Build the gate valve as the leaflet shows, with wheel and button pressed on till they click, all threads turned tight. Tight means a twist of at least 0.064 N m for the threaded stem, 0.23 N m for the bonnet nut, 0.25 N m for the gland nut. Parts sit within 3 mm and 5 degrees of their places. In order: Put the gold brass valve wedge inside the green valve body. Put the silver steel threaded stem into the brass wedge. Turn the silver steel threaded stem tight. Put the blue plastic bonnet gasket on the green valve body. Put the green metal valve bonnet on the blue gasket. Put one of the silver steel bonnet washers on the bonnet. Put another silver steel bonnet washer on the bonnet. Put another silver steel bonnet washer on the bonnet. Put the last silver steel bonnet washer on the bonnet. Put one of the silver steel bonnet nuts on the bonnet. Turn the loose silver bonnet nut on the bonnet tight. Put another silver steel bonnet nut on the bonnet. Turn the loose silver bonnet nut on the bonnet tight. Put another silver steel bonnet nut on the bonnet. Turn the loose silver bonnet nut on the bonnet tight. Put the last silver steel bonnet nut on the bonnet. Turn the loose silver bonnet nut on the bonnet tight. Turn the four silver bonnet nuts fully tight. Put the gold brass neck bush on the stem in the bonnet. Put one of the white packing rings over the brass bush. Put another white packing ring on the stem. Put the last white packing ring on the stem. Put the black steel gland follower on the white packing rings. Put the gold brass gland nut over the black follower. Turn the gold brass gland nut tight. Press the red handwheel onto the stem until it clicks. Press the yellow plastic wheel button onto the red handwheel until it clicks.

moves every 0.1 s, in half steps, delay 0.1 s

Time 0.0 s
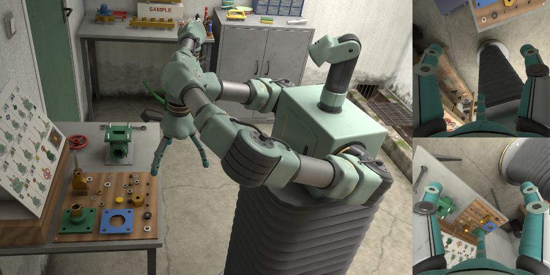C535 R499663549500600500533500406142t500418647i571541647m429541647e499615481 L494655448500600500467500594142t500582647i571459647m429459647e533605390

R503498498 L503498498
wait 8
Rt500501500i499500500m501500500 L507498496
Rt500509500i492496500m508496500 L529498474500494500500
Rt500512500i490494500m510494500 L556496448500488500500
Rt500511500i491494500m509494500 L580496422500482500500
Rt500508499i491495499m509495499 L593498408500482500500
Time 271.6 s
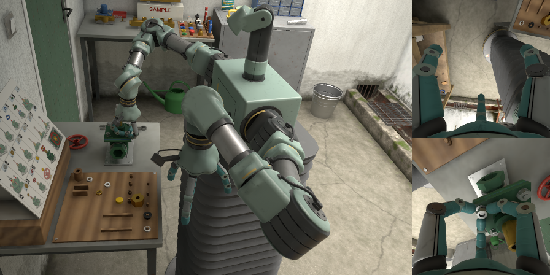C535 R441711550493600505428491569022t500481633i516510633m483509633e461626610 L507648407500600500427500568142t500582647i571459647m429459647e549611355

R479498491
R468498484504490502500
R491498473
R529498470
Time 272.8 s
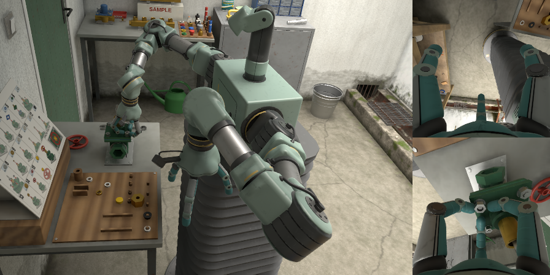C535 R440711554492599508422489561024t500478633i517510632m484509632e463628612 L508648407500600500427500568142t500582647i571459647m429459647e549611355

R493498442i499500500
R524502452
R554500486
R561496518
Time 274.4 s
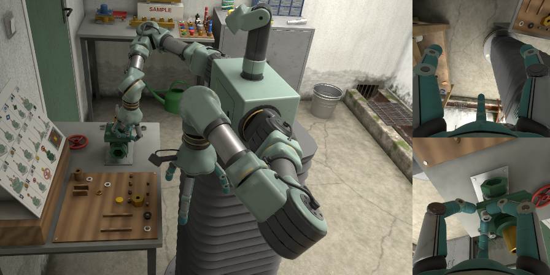C535 R445711549490599507422488561025t500481633i519509633m483512633e460629611 L507648407500600500427500568142t500582647i571459647m429459647e549611355

R470496545m501496499
R447500523i492502498m500500501
R447502488i488502497m499502501e470486471
R468500456i494501498
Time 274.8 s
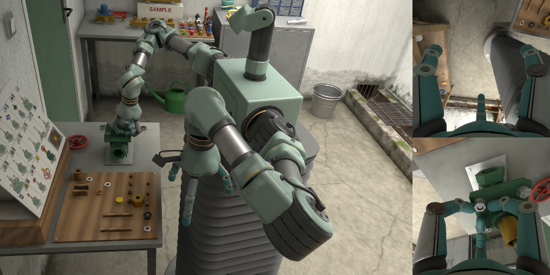C535 R440711554491599508422488561024t500479633i519509633m484509633e464629613 L508648406500600500427500568142t500582647i571459647m429459647e549611355

R493498439t500503500i498501500
R525502451t500506499i500501500
R554498486
R562496520t500501500m503495498
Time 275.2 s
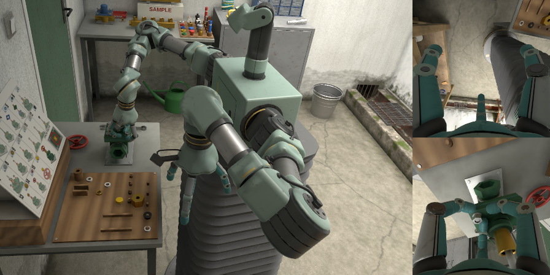C535 R439711546490599508422487561027t500481633i516510632m481519634e457627606 L507648407500600500427500568142t500582647i571459647m429459647e549611355

R545496548t500499500m503489497
R513494552t500499500m505490496
R484498525m501496499
R472500495m499498500
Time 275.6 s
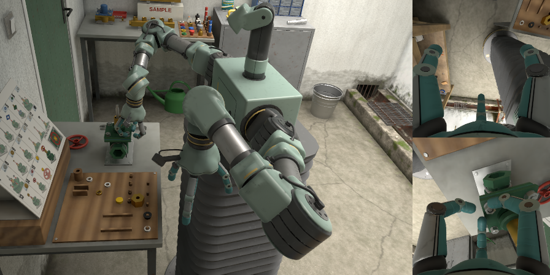C535 R445711552489599507422487561027t500481633i527505635m484510632e462628612 L508648406500600500427500568142t500582647i571459647m429459647e549611355

R478502485i488505497m499500501
R488500491i491501497m499501501
Ri497500499
Ri501500500
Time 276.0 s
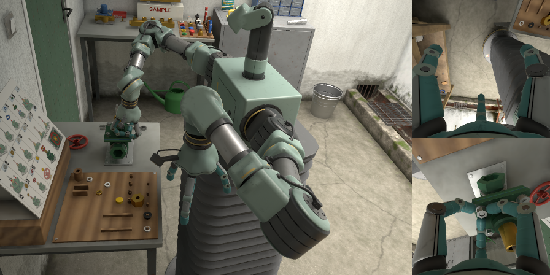C535 R441711550490599508422488562022t500481633i515510632m484510633e460628610 L507648407500600500427500568142t500582647i571459647m429459647e549611355

Ri502500501
hold
hold
R488498495
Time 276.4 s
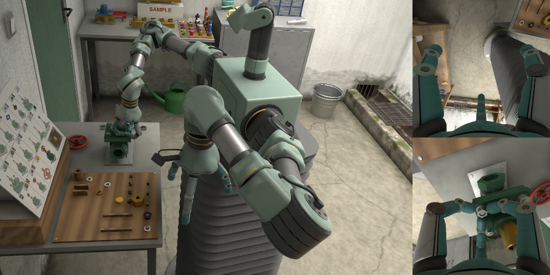C535 R441711550490599508422488562023t500481633i517510633m483510633e460628610 L508648407500600500427500568142t500582647i571459647m429459647e549611355

R468498488
R477498479
R510498469
R545498479
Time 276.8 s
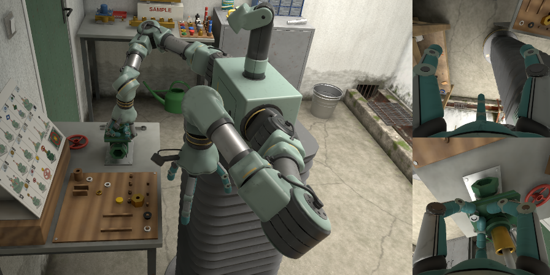C535 R438711547490599508422488562025t500481633i517510633m482514634e457627607 L507648407500600500427500568142t500582647i571459647m429459647e549611355

R562498504m501496499
R554498534m502488497
R526496554m504486496
R485496550m502495498
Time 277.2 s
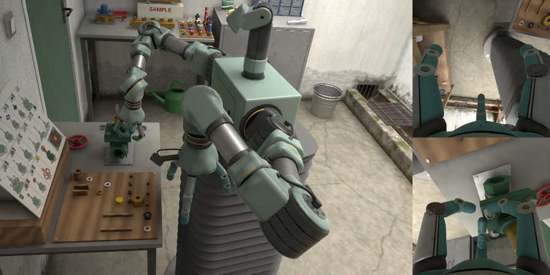C535 R445711550490599507422487561026t500480633i522507634m483510633e461628611 L508648407500600500427500568142t500582647i571459647m429459647e549611355

R454500537i495501499m501500500
R444502506i489506498
R454502471i490503497
R479498447i497501499m499501500
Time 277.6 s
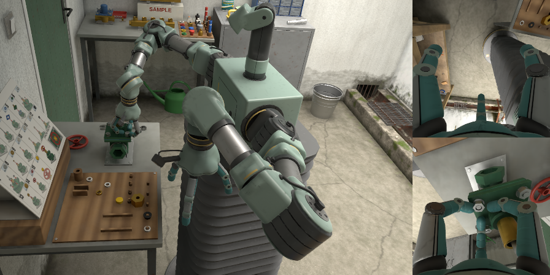C535 R440711554492599508422489561024t500478632i518509633m484509632e463628613 L508648406500600500427500568142t500582647i571459647m429459647e549611355

R506500441t500504500
R541502467t500504499i501500500
R561498502i501500500
R556496535t500500499m504492498
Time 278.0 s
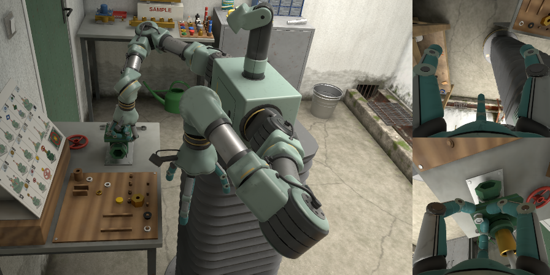C535 R441712546490599508422487561028t500481633i516510632m482522634e457628607 L506648406501600500427500568142t500582647i571459647m429459647e549611355

R532496557t500499500m504487497
R487496551m502492498
R455500535i494500499m500497500e511490512
R446502505i489502497m499500500
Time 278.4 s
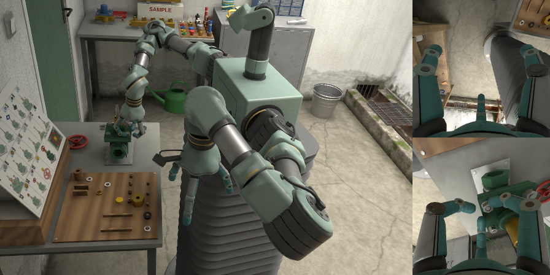C535 R443711553489599507422487561027t500480632i526508635m484509632e463629613 L508648406500600500427500568142t500582647i571459647m429459647e550611355

R455500468i491500497m499501501
R481498446i497501499
R508500441499500503500t500505500i500501500
R542502469t500505499
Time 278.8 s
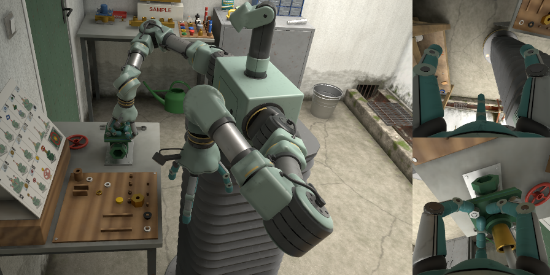C535 R438711547490599508422488561024t500479633i516509632m482512634e457627607 L508648407500600500427500568142t500582647i571459647m429459647e549610355

R561496502t500501500
R556498535m502490498
R534496556m501485497
R488496553
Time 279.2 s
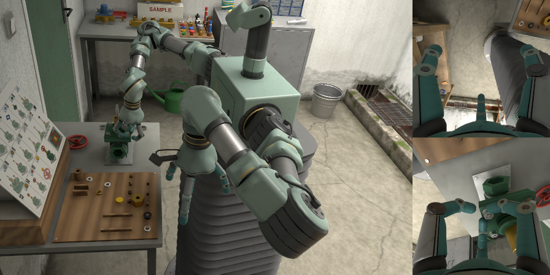C535 R445711550490599507421488561026t500481633i522507634m483510633e461628611 L507648407500600500427500568142t500582647i571459647m429459647e549610355

R456498536i495501499m501499500
R446502505i488506497
R453500469i489503497
R479498447i497501499m500501500
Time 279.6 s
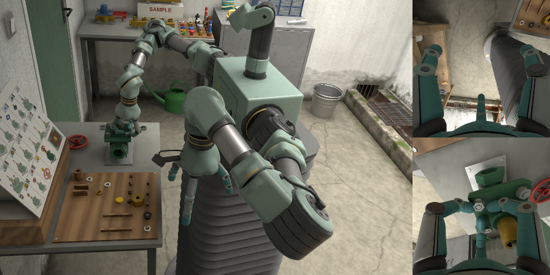C535 R440711553492599508422489561025t500477633i517510632m483509633e462628611 L508648407500600500427500569142t500582647i571459647m429459647e549610355

R506500441t500504500
R541502467t500504499
R563498501
R556498535m501491498
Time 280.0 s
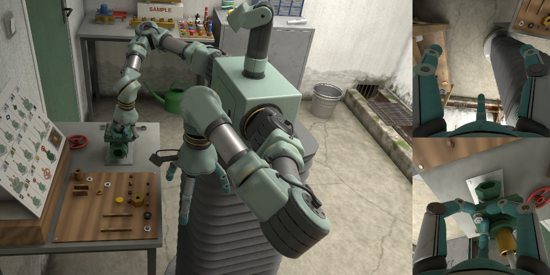C535 R441712546490599507422488561028t500481633i516510632m483522635e457628607 L506648406500600500427500568142t500582647i571459647m429459647e549610355

R534496556t500499500i501500500m501485497
R490494552m502491497
R456498536i494500498m501498499
R446502505i487505497m500501500e482492480
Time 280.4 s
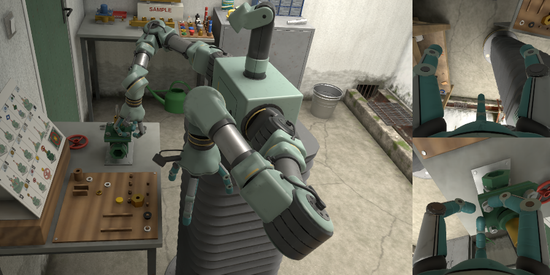C535 R442711553490599507422488561026t500480633i524509634m484508632e464628614 L508648406500600500427500568142t500582647i571459647m429459647e550610355

R453502469i490500497e459486459
R479498447t500501500i497501499
R507498443t500504500i501500500
R544500468t500505500
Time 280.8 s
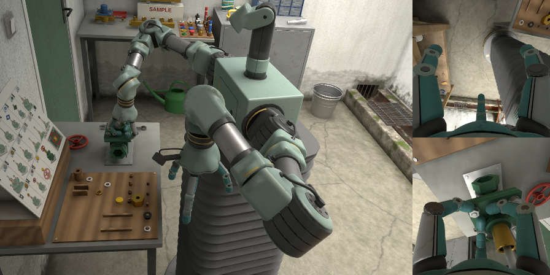C535 R438711547491599508422488561024t500480633i515510632m482512633e457627607 L507648407500600500427500568142t500582647i571459647m429459647e549611355

R564498503t500501500m501497500
R549498525
R515500531m497485500
R485498518m499487499
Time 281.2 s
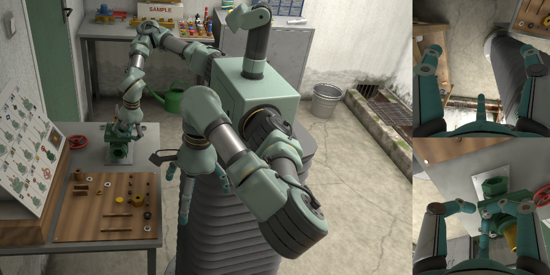C535 R444711548491599507422488561025t500481633i517510632m483514633e459627609 L507648407500600500427500568142t500582647i571459647m429459647e549611355

R478498510m500497499
Rm500501500
Ri498501500
Ri499500500
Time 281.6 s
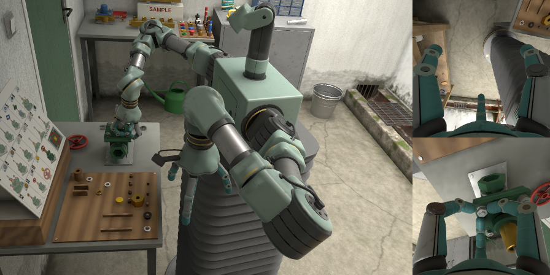C535 R441712550491599507422488561023t500481632i517510632m483509633e460627610 L507648406500600500427500568142t500582647i571459647m429459647e549611355

Rm500501500
hold
hold
R504498500
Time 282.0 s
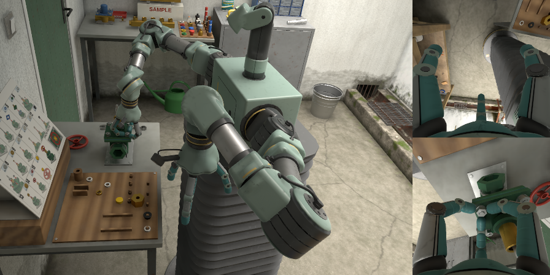C535 R441711550491599507422488561023t500481633i517510632m483510633e460627610 L508648407500600500427500568142t500582647i571459647m429459647e549611355

hold
hold
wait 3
R500496500
R481498495
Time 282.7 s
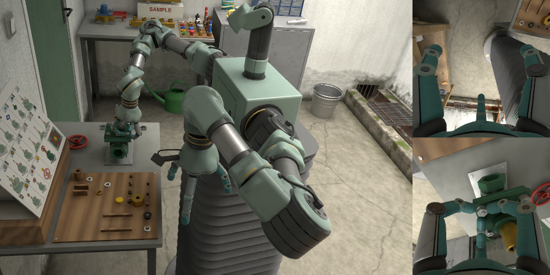C535 R441711550491599507422488561023t500481633i517510632m483510633e460627610 L507648407500600500427500568142t500582647i571459647m429459647e549611355

R467498486
R487500473
R526498469
R554498490
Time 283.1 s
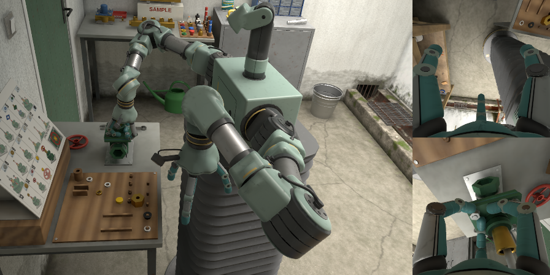C535 R437711548491599507422488561023t500481633i517510632m483510633e458627607 L507648407500600500427500568142t500582647i571459647m429459647e549611355

R563498517m503495498
R545500543
R511498556m504490497
R472500548m500496500
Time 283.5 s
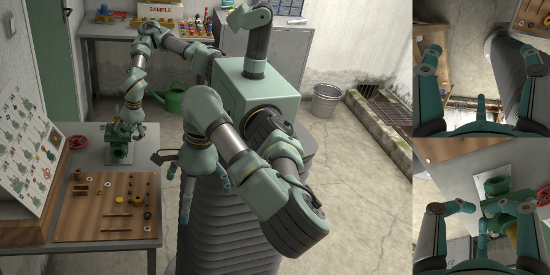C535 R445711550490599507421488561026t500480633i522507633m484512633e462628612 L508648407500600500427500568142t500582647i571459647m429459647e549611355

R447502528i493503499m499498500
R444502495i488508499m499500501
R463502463i490506498
R489500444t500503500i497502499
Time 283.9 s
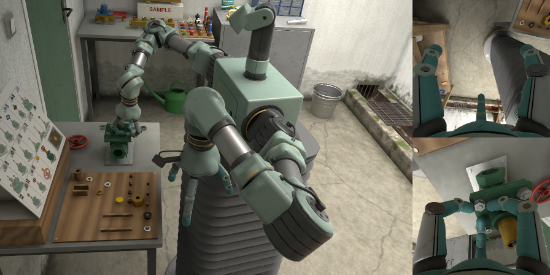C535 R440711553492599508422489561025t500478632i519508633m484509632e463628613 L508648406500600500427500568142t500582647i571459647m429459647e549611355

R520502450t500505499i500501500
R552500482
R562498513
R542498543m505489496
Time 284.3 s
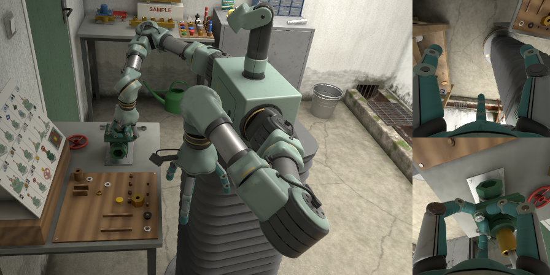C535 R442712547491599508422488561028t500481633i516510632m479519635e458628608 L506648407500600500427500568142t500582647i571459647m429459647e549611355

R511496556m505491496
R469498547m502498499
R447500528i494504499m500501500
R441502494i490509499
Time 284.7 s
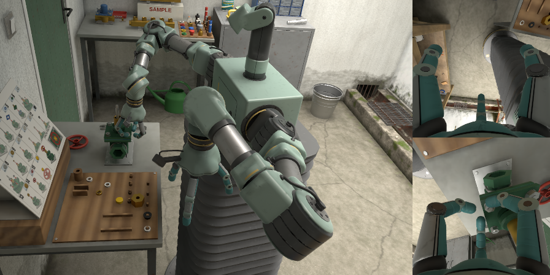C535 R443711552490599507421488560026t500481633i526497632m484508632e463628613 L508648406500600500427500568142t500582647i571459647m429459647e550611355

R459504468t500499500i490511500
R489500449t500503500i496504500
R524502452t500505499i499502500
R552500482i501500500
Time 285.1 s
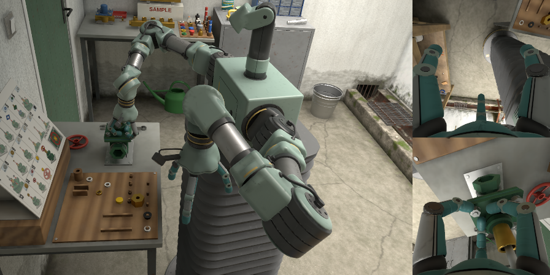C535 R438711548491599507422488561024t500480633i515510632m483512633e457628607 L507648407500600500427500568142t500582647i571459647m429459647e549611355

R563498515t500501500
R548498544m502489499
R520498555t500499500m501487499
R486498528m500495500
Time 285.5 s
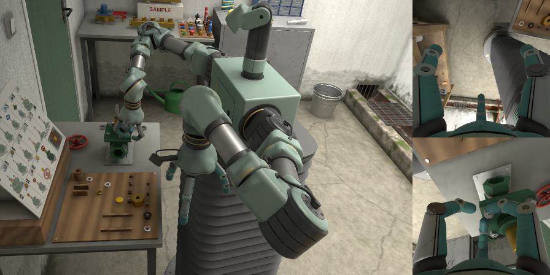C535 R445711550490599507421488561026t500481633i522507633m483512633e462629612 L507648406500600500427500568142t500582647i571459647m429459647e549611355

R472502500i493503499m499498500
R474502487i489507499m499500500
Ri492507500
Ri494506499
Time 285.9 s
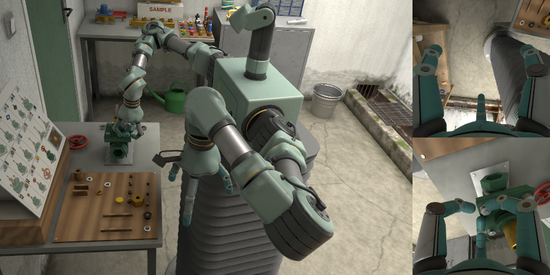C535 R442711550490599508422488561023t500480633i520506633m483509633e461629611 L508648406500600500427500568142t500582647i571459647m429459647e549611355

Ri499502500
Ri501500500
R499498498
R480498493i502499500
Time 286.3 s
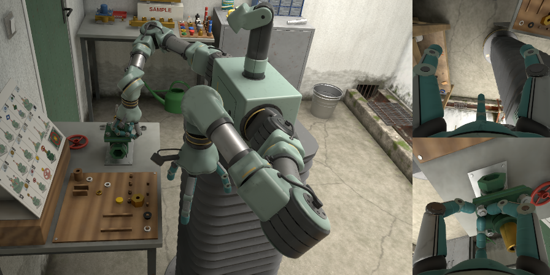C535 R441711550491599507422488561023t500480633i516511632m483509632e461629611 L507648407500600500427500568142t500582647i571459647m429459647e549611355

R466498485
R487498473
R523498468
R555498487
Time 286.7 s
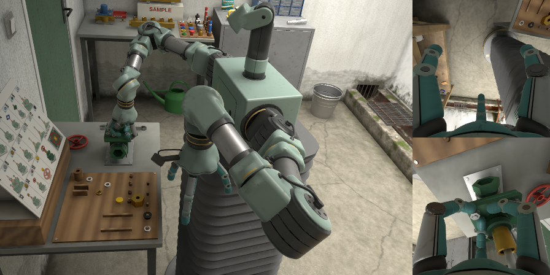C535 R438712547491599507422488561025t500480632i517510632m483512633e457629607 L507648407500600500427500568142t500582647i571459647m429459647e549611355

R564498516i499500500m501495499
R547500547m500487498
R522500559m495481499
R474498547m499492499
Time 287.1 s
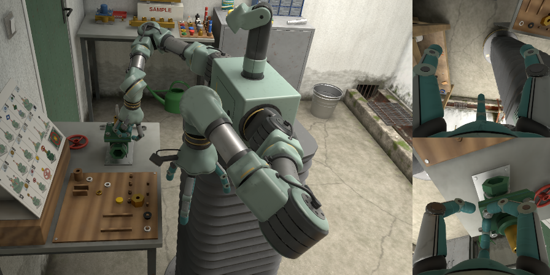C535 R445711550490599507421488561026t500480633i522507633m484512633e463629613 L507648406500600500427500568142t500582647i571459647m429459647e549611355

R449502527i492503498m500499500
R444502495i488508499m500502501
R460502465i490507499
R491500448t500504500i497503500
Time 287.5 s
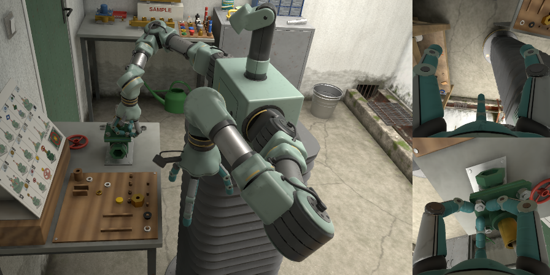C535 R440711553492599508422489561025t500477633i519507632m483508632e463629613 L508648406500600500427500568142t500582647i571459647m429459647e549611355

R524502452t500506499i500502500
R555500483
R562498513t500501500m501496499
R536498528t500499500i501500500m500488498
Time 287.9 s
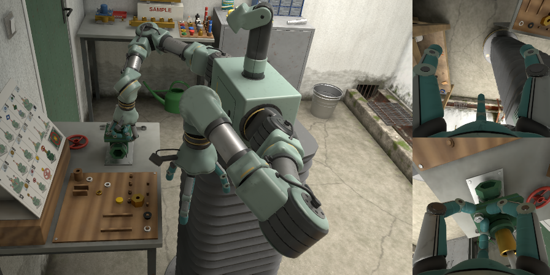C535 R441711546490599507422488561027t500482632i516510632m485523634e458629608 L506648407500600500427500568142t500582647i571459647m429459647e549611355

R500498525m500485498
R477496516m501495499
Rm500499500
Ri497502500m500501500
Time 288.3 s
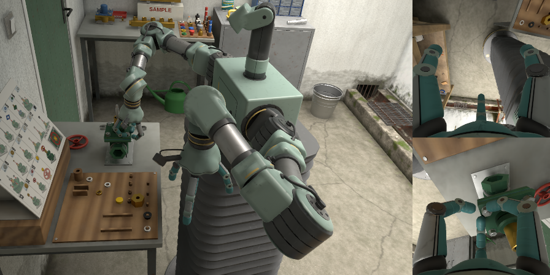C535 R442711550490599507422488561023t500480633i518509633m483508632e461629611 L508648406500600500427500568142t500582647i571459647m429459647e549611355

Ri499500500
hold
R500498500
R482498492
